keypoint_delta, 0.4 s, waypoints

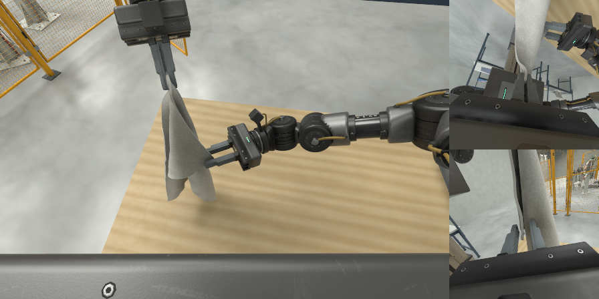R -42 473 270, -94 3 -35, -35 0 94, 23. L -99 269 309, 18 71 -68, 97 0 26, 3. Base. Head 0 58. Camera 821, 0 85 53, 100 0 0

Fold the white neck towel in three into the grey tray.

R499500500496500510504500489 L500500500496500498505500501 B500500500
